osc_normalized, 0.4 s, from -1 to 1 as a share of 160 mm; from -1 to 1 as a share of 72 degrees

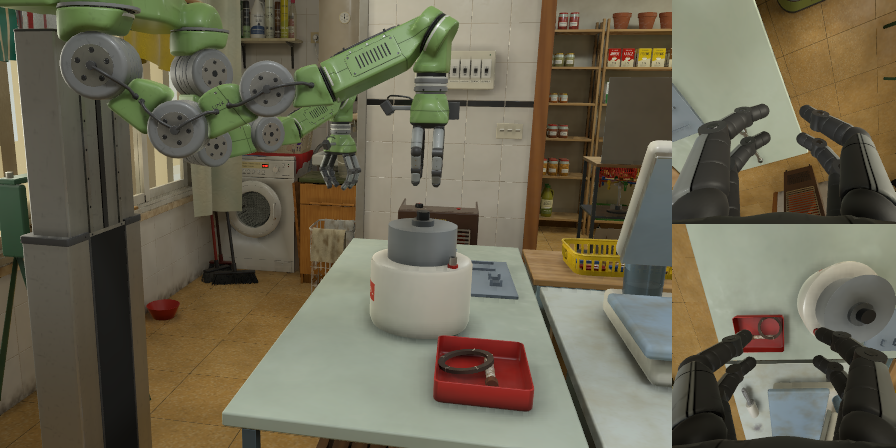R 641 -39 352, 0 0 -100, -4 100 0, 70, tips 18 -43 146, 18 43 147, -18 43 147, -18 -43 147. L 334 592 231, 0 0 -100, -94 34 0, 33, tips 18 24 147, 18 -25 147, -18 -24 147, -18 24 146. Base. Camera 728 -1175 503, -22 95 -21, 97 23 1

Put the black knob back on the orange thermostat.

done
